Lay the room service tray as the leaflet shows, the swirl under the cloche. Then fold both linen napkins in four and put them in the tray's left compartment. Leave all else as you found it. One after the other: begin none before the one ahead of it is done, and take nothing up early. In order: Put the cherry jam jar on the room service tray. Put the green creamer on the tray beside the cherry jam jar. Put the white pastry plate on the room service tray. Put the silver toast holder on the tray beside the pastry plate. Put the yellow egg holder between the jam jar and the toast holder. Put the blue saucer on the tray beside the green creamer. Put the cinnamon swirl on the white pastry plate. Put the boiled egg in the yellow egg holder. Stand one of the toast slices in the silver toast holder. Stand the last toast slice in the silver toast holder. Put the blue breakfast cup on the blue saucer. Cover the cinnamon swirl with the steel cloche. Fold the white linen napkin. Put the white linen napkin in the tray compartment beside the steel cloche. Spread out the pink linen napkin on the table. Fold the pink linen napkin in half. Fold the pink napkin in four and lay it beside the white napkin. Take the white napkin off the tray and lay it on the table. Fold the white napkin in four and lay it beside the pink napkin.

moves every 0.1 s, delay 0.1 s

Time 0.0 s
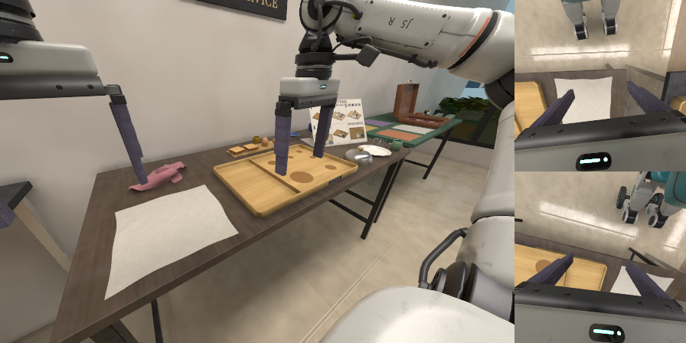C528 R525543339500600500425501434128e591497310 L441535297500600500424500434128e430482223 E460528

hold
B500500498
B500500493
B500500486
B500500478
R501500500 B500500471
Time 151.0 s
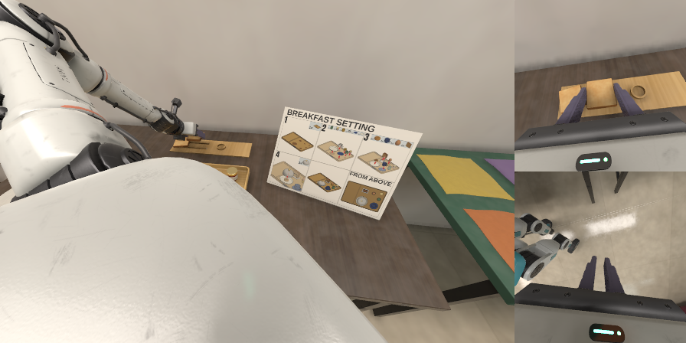C545 R603591182500600499589500454018e576533113 L426617424507570571600500490064e411511329 E554546

hold
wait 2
L499499497497500500500
L499498494495500501500
L499497492493500501500
L499497489491500501500
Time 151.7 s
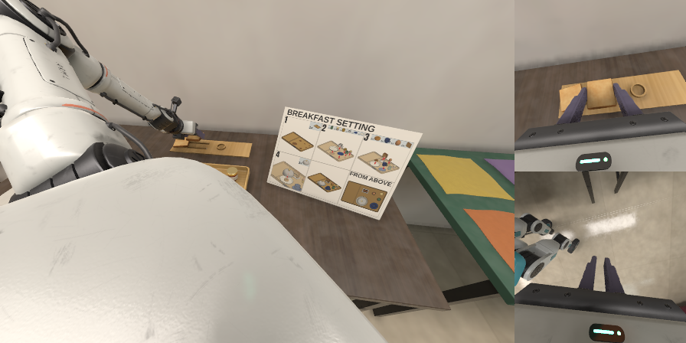C545 R603591182500600499589500454018e576533113 L426616422506573568600500490063e414507330 E554546

L499496490492500501500
L500499494
hold
hold
L499499497497500500500
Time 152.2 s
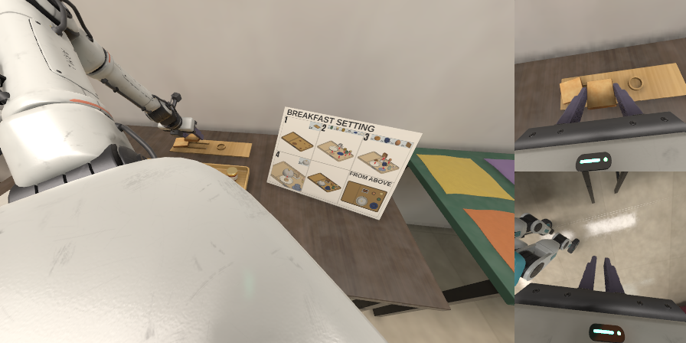C545 R603591182500600499589500454018e576533113 L425615418506579561600500490063e418503331 E554546

L499498493494500501500
L499496490492500501500
L499496487491500501500
L498495486489500501500
L498495484487500501500
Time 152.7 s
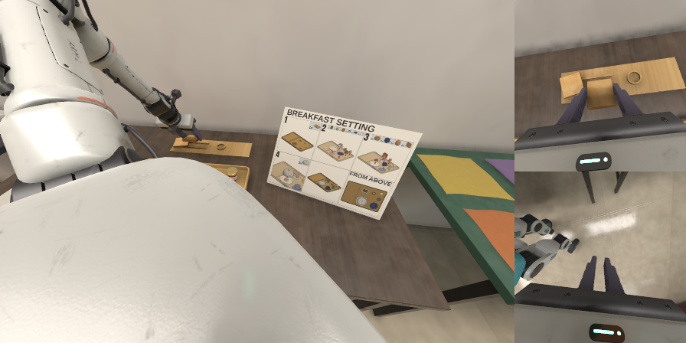C545 R603591182500600499589500454018e576533113 L425613413505588548600500490063e426497332 E554546

L498494484487500501500
L498494484487500502500
L498494484487500502500
L498494483487500501500
L498494483488500501500
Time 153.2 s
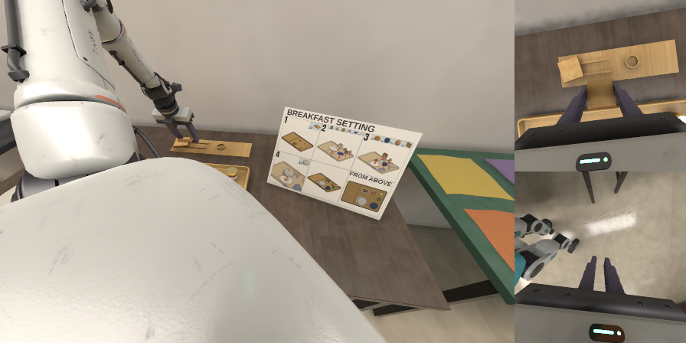C545 R603591182500600499589500454018e576533113 L424610405502596528600500490063e435492334 E554546

L497494484488500501500
L497494484487500502500
L498494483487501502500
L498496482487500501500
L497499482487500501500
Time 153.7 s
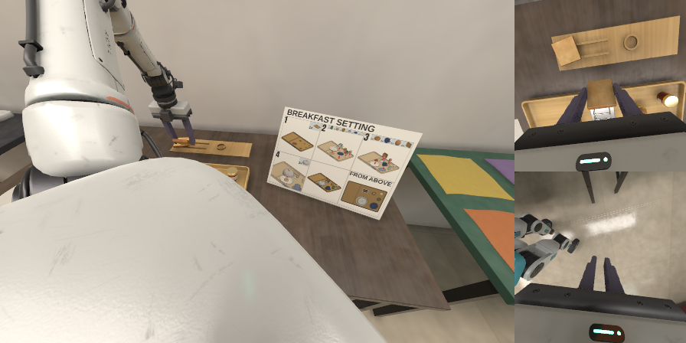C545 R603591182500600499589500454018e576533113 L422607395500600504599500490063e439493336 E554546

L496501481487500501500
L496501481487500501500
L496500481487500502500
L496501481487500502500
L497501481487500501500
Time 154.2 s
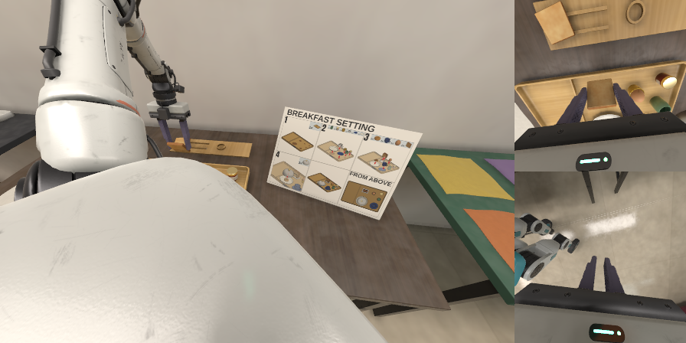C545 R603591182500600499589500454018e576533113 L421607385498598480599500490063e441499341 E554546

L496500481487500501500
L496500481488500502500
L497500481488500502500
L497500481487500501500
L496500482487500501500e503517507
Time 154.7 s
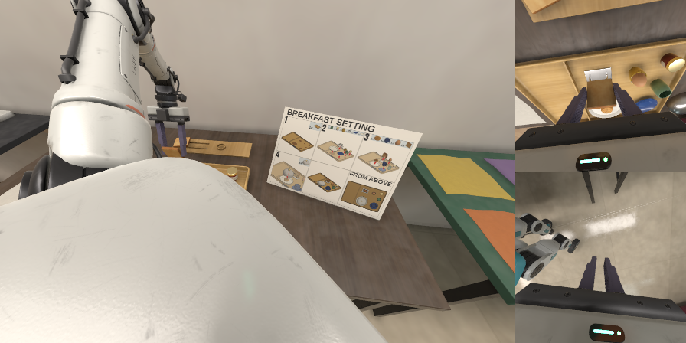C545 R603591182500600499589500454018e576533113 L419607374495590457599500490063e442506344 E554546

L496500483489500501500
L498501485490500501500
L498504488491500501500
L498507490493500501500
L499510494496500500500
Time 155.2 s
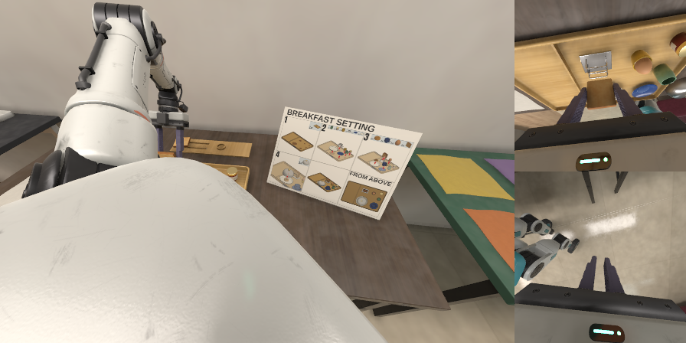C545 R603591182500600499589500454018e576533113 L417608366494580440599500490063e442514347 E554546

L499511498
L499507500
L500502500
hold
hold
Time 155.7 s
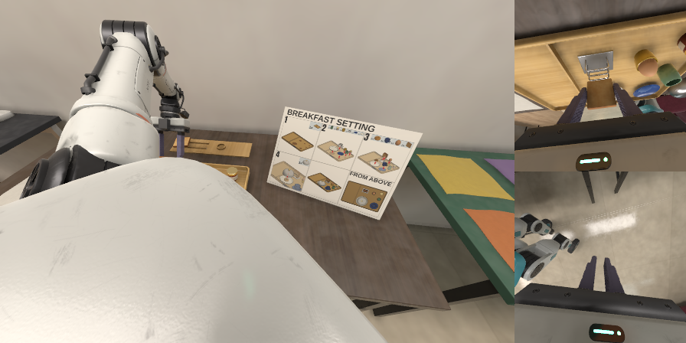C545 R603591182500600499589500454018e576533113 L417612365494579438599500490063e441517348 E554546

hold
L500502501
L501504501
L500505500e495503499
L500505500e493503499
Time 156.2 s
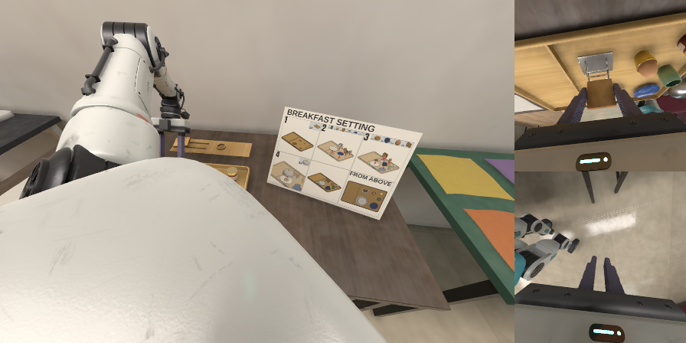C545 R603591182500600499589500454018e576533113 L417613365494579439599500490063e440518348 E554546

L500505500e495503499
L500504500
L500504500
L500504500e495503499
L500505501e493504498
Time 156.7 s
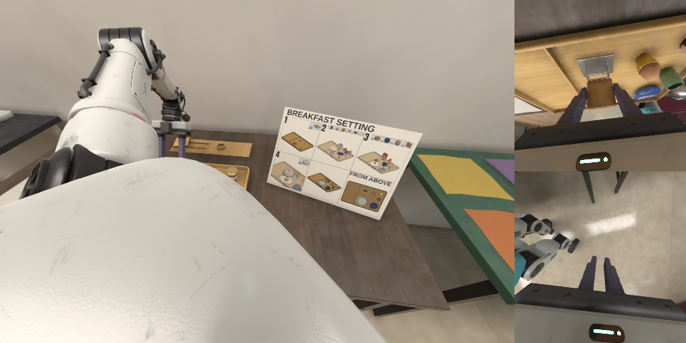C545 R603591182500600499589500454018e576533113 L417616365494579439599500490063e438520347 E554546

L500505501e496504499
L500505500e497504500
L500505500e496504499
L500506500e498505500
L500506500e496505499
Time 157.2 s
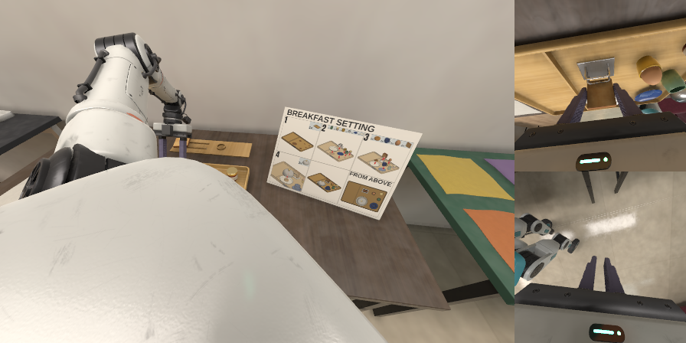C545 R603591182500600499589500454018e576533113 L417619365494579438599500490063e436522347 E554546

L500506500e494504498
L500505500e494505499
L500505500e495505499
L500506500e495506499
L500506500e495505498
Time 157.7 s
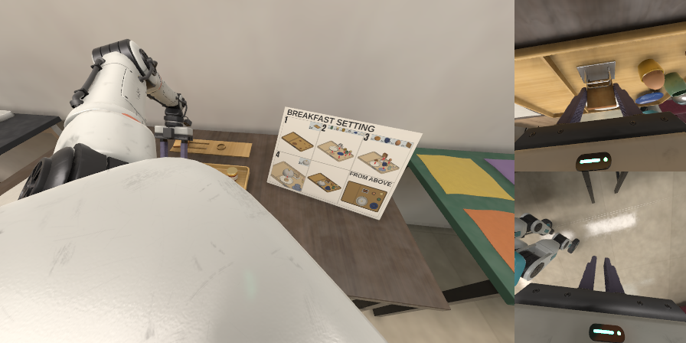C545 R603591182500600499589500454018e576533113 L417622365494579439599500490063e433525347 E554546

L500505500e496506500
L500504500e498504500
L500503500e500503501
L500503500e498502499
L500502501
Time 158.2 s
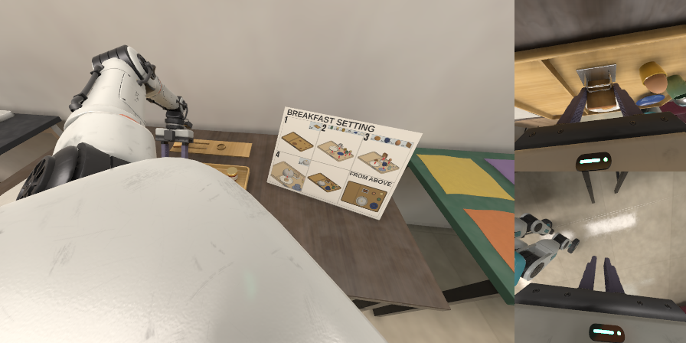C545 R603591182500600499589500454018e576533113 L417624365494579439599500490063e432527346 E554546

L500502500
L500502500
hold
hold
hold
L500501500
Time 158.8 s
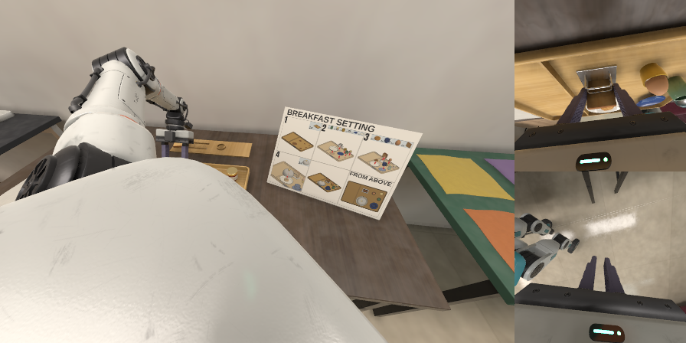C545 R603591182500600499589500454018e576533113 L417625365494579439599500490063e432528346 E554546

L500502500
hold
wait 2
L500501500500500500521
hold
hold
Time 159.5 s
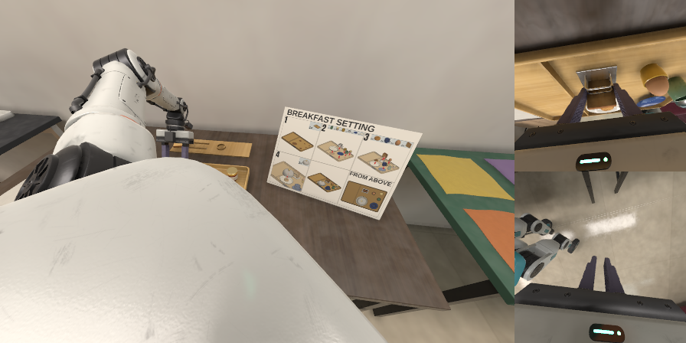C545 R603591182500600499589500454018e576533113 L417625365494579438599500490065e432529346 E554546

L500500500
hold
hold
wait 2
L500490503500500500496
L501480507
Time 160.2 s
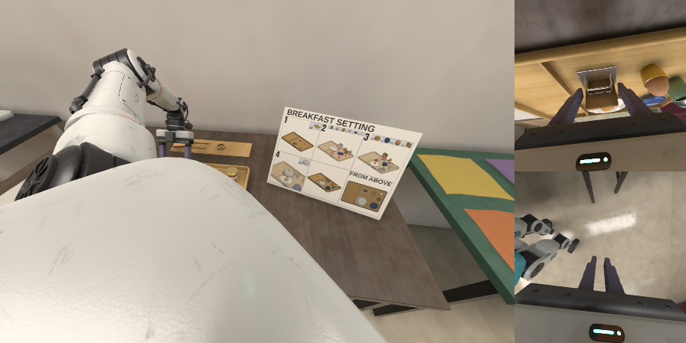C545 R603591182500600499589500454018e576533113 L417623366494579438599500490084e432528346 E554546

L502471510
L501467512501500500500
L500469515504500500500
L498474517508499500500
L496485517512499500500
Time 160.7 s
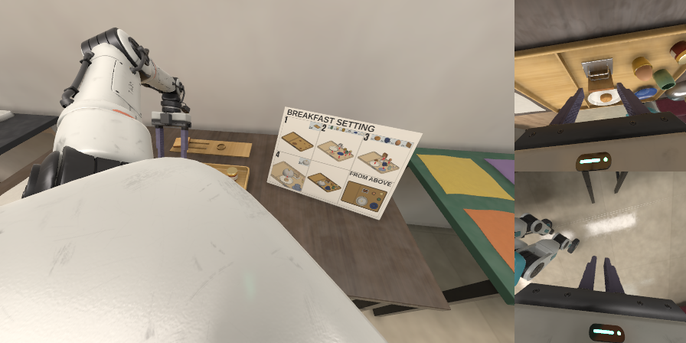C545 R603591182500600499589500454018e576533113 L417608374495583444600500491080e432518345 E554546

L495495517514498499500
L495499516515498499500
L494500516515498499500
L494499517515498499500
L495499517515498500500
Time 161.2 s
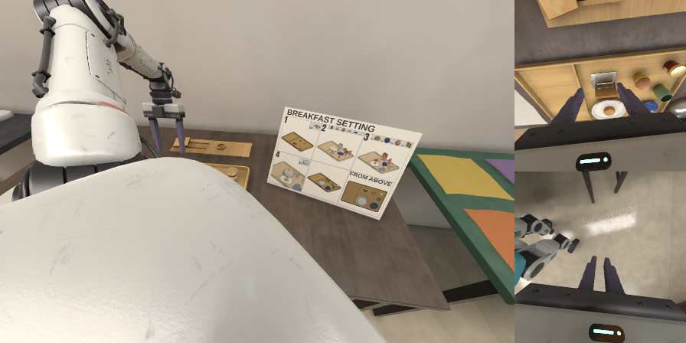C545 R603591182500600499589500454018e576533113 L414606383498595469600501494080e429506339 E554546

L495499517516498500500
L495499516516498499500
L495498516515498499500
L494498517515498499500
L494498518515499499500
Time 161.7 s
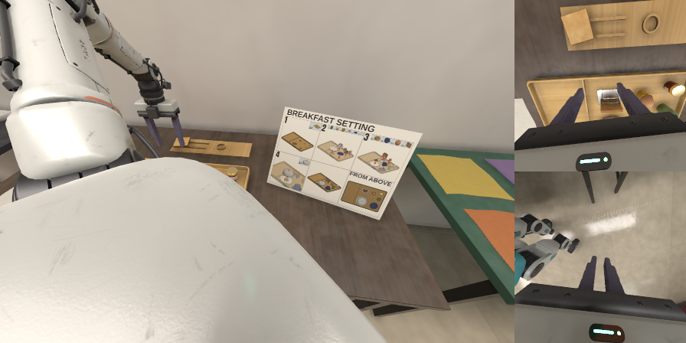C545 R603591182500600499589500454018e576533113 L411605392499600498600501499080e426496332 E554546

L495499517515499500500
L496501518516498500500
L496503519516498500500
L495503519515498501500
L495504519515498501500
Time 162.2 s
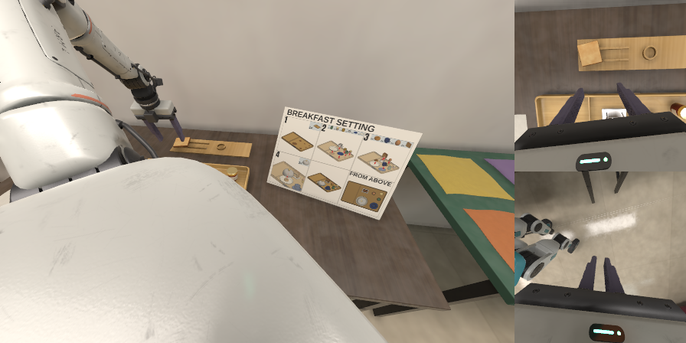C545 R603591182500600499589500454018e576533113 L408606402498596527600501502080e422493327 E554546

L496504519515498501500
L496503519515499501500
L496503519516499501500
L496503519516498500500
L495502519515498500500
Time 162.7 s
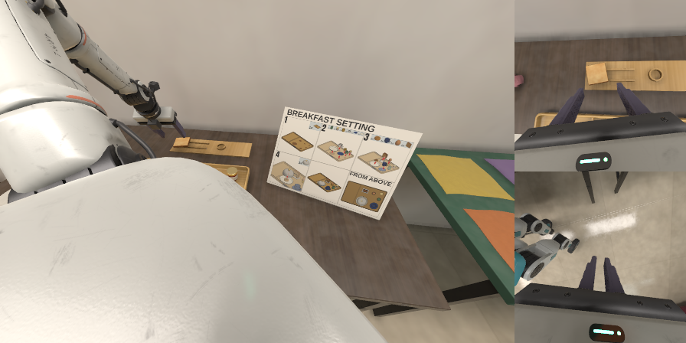C545 R603591182500600499589500454018e576533113 L406608412496584553600501506080e417496326 E554546

L495502519515498501500
L495502518515498501500
L496504517515499501500
L496508517514499500500
L496513517511499500500
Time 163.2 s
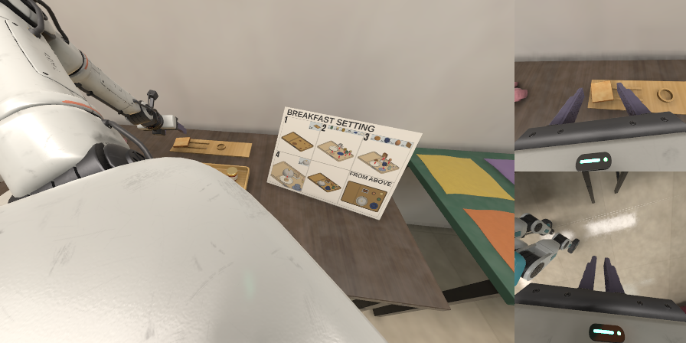C545 R603591182500600500589500454018e576533113 L403611423493565576600500509080e411506326 E554546

L498517515507499500500
L500520511
L500519508501499501500
L500515506
L500508503
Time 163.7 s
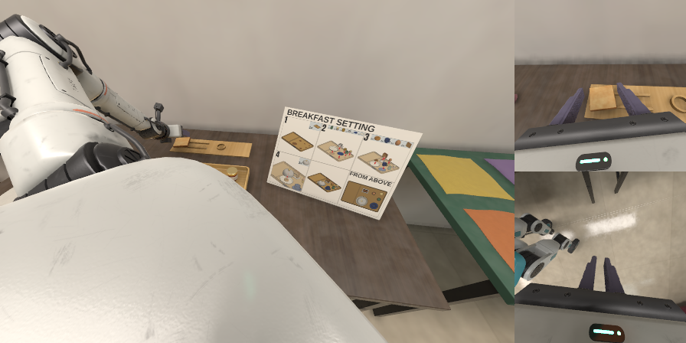C545 R603591182500600499589500454018e576533113 L403620428492562578599500510080e411517331 E554546

hold
hold
hold
L500504501
L500507501
L500509501500501499500
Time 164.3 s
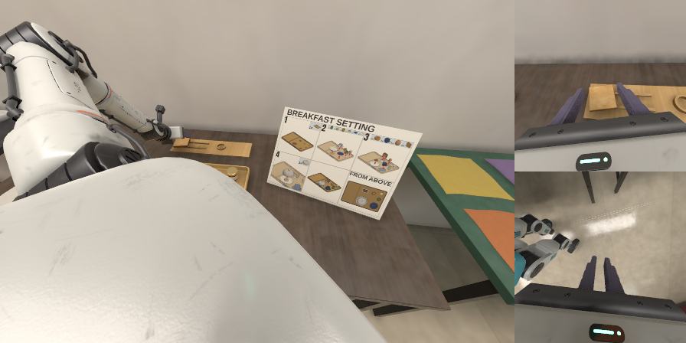C545 R603591182500600499589500454018e576533113 L403621429491562578599501510080e411519332 E554546

L500510501
L500511502
L500510502
L500509502
L500507501
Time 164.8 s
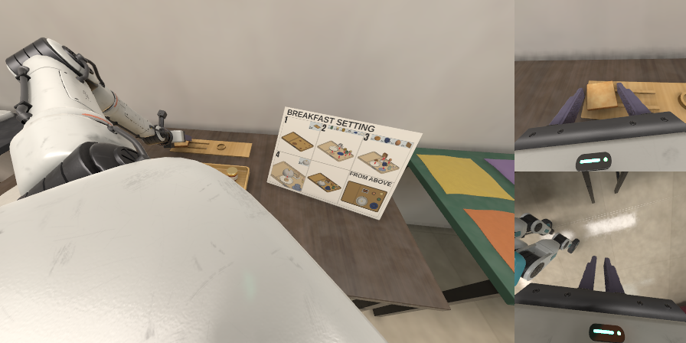C545 R603591182500600499589500454018e576533113 L403627429493562578600500510080e411524333 E554546

L500506501
L500505501
L500503500
hold
hold
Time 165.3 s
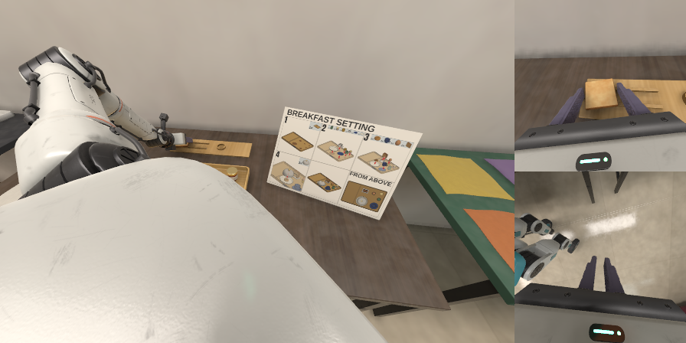C545 R603591182500600499589500454018e576533113 L403629430493562578600500510080e412526334 E554546

hold
L500500500500500500497
L500500500500500500496
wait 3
L500500500500500500497
hold
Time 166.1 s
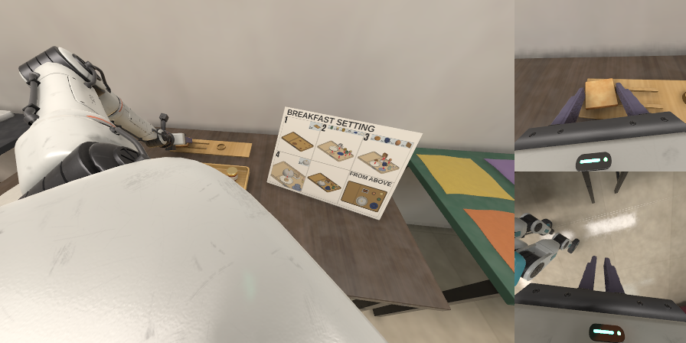C545 R603591182500600499589500454018e576533113 L403629430493562578600500510073e412526334 E554546

L500500500500500500497
hold
hold
L500500500500500500497
hold
hold
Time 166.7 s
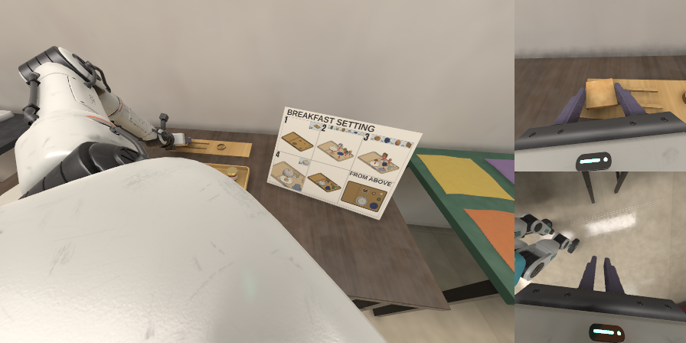C545 R603591182500600499589500454018e576533113 L403629430493562578600500510069e412526334 E554546

L500500500500500500497
L500500500500500500496
L500497500
L500490500
L500482500
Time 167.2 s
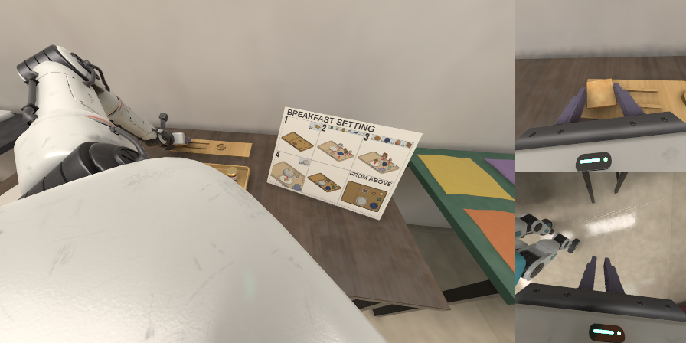C545 R603591182500600499589500454018e576533113 L403627430493562578600500510066e411524333 E554546

L500476500500500500497
L501474497497500500496
L502476492493501500508
L503481488489502499508
L504489486488502499500
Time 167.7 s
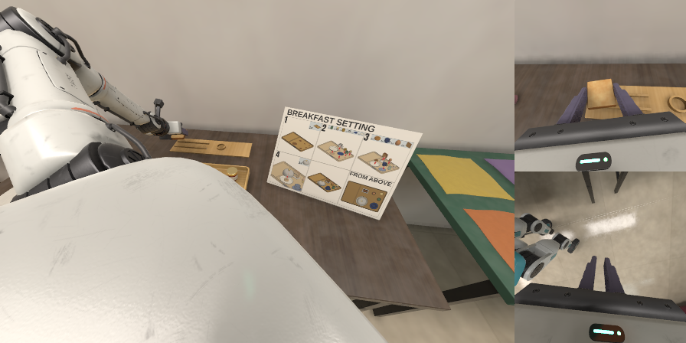C545 R603591182500600499589500454018e576533113 L403615427494569572600500509063e411511330 E554546

L505495485487501499500
L505497485487501500500
L505495485487502500500
L505495485487502499500
L504495485487501499500
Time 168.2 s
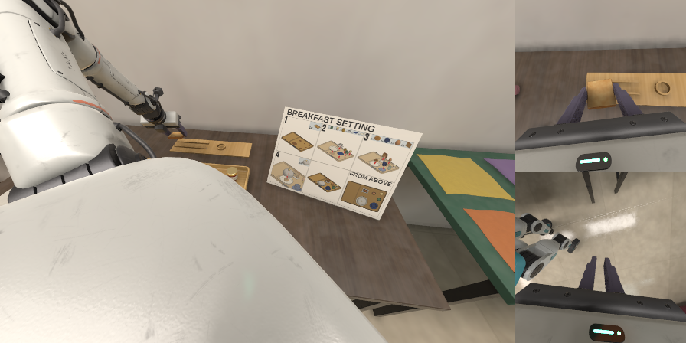C545 R603591182500600499589500454018e576533113 L406612418496584554600501505063e418502330 E554546

L504495485487501500500e513490504
L504495485487501500500e513492504
L504495484487501499500e510495503
L503494484487501499508
L504493485487502499500
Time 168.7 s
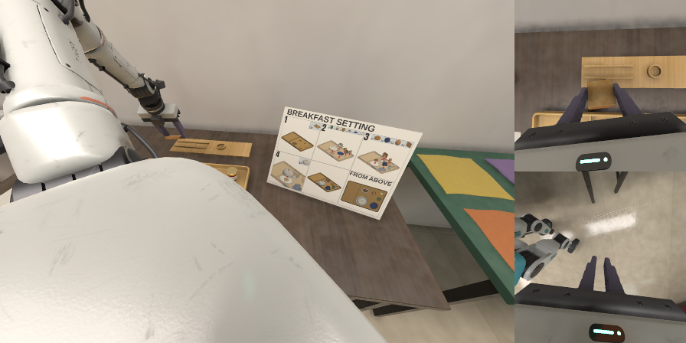C545 R603591182500600499589500454018e576533113 L408609410498595532600501503063e424497332 E554546

L504494485487502500500
L504495484487501500500
L504495484487501500500
L504495484487501499500
L504497483487501500500
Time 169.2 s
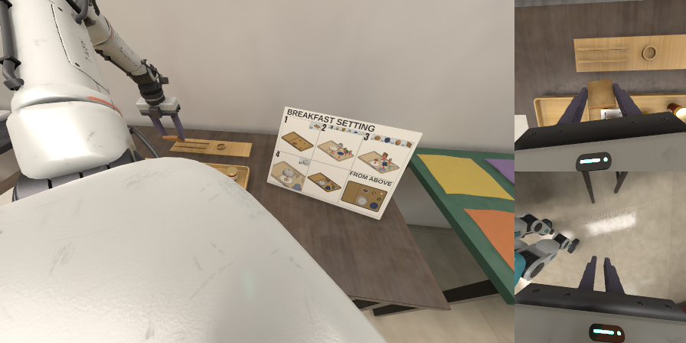C545 R603591182500600499589500454018e576533113 L411606401500600508600500501062e427498334 E554546

L504498482487502500500
L504499482487502500500
L504500482487502501500
L503501481487502501500
L504501481487502501500
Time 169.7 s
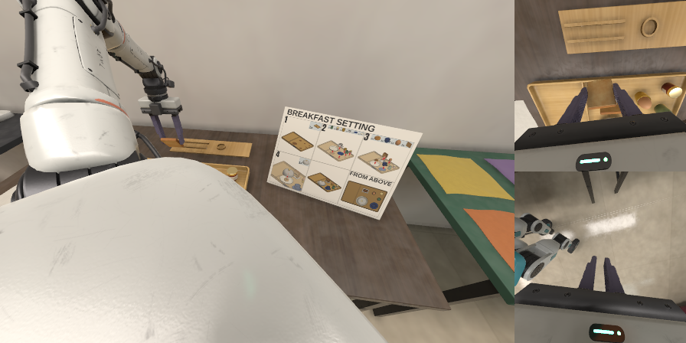C545 R603591182500600499589500454018e576533113 L413605391499599483600501497062e430503338 E554546

L504500482487501501500
L504500482487501501500
L504500482487502500500
L503500481487502500500
L504500482488502500500
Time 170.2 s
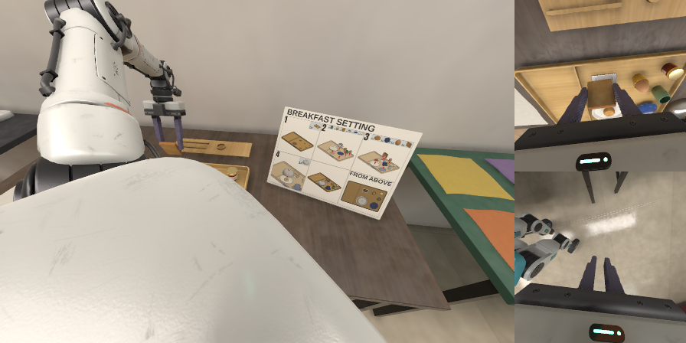C545 R603591182500600499589500454018e576533113 L415605381497592460600501493062e432510342 E554546

L504500482488502501500
L504500483488501501500
L503502485489501501500
L502506487491501500500
L502512490493501500500
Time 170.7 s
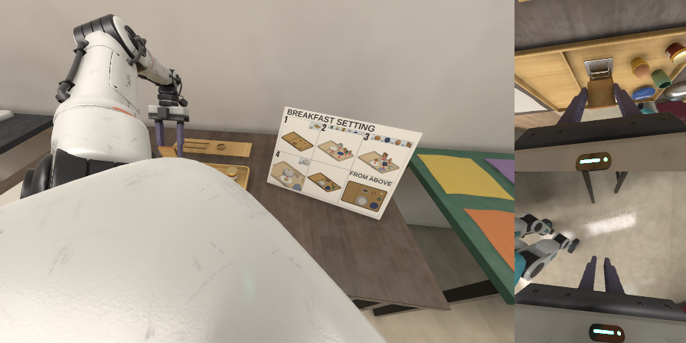C545 R603591182500600499589500454018e576533113 L417606372495581442600500491062e433518345 E554546

L501515495496501500500
L501514498
L501510500
L500505500
hold
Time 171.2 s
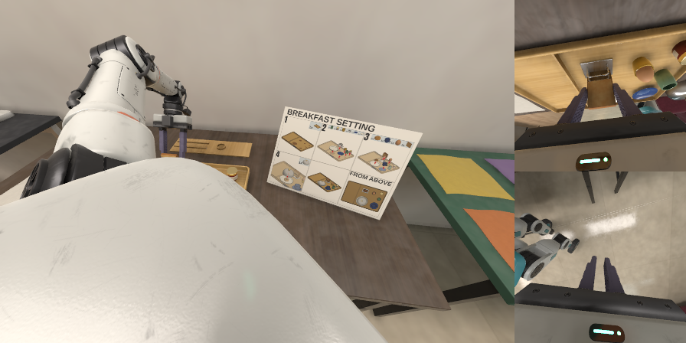C545 R603591182500600499589500454018e576533113 L418612371494579439599500490062e434524347 E554546

hold
hold
L500501500
L501503501
L500504501
L500504500
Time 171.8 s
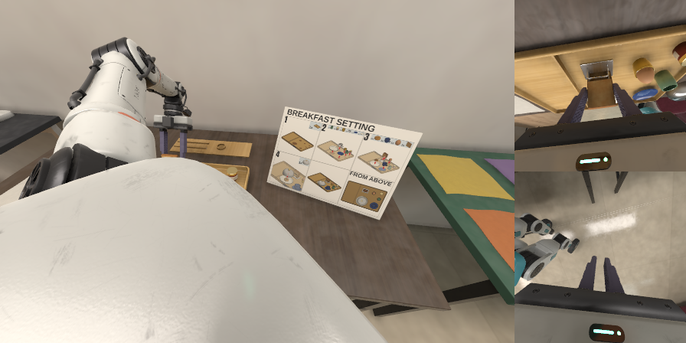C545 R603591182500600499589500454018e576533113 L418613371494579439599500490062e434525347 E554546

L500505500
L500505500
L500505500
L501505500
L500505500
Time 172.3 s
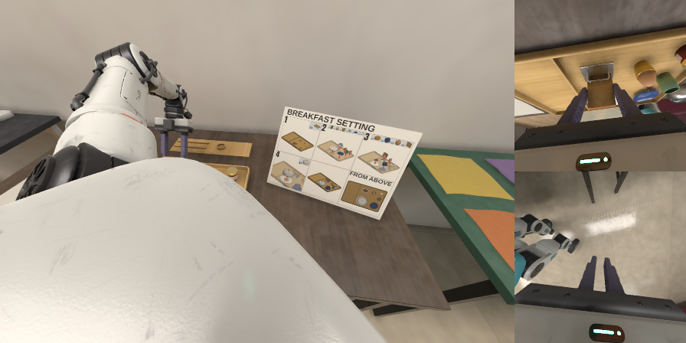C545 R603591182500600499589500454018e576533113 L418616371494579439599500490062e434527347 E554546

L500506501
L500505501
L500502500
hold
hold
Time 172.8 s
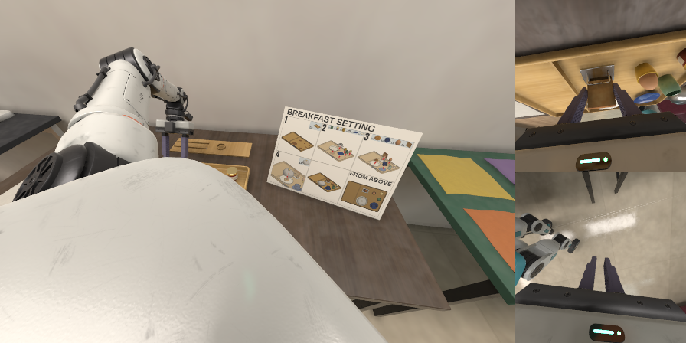C545 R603591182500600499589500454018e576533113 L418618371494579439599500490062e434528347 E554546

hold
L500500500500500500510
L500501500500500500503
L500502500
L500502500
L500503500
L500505500
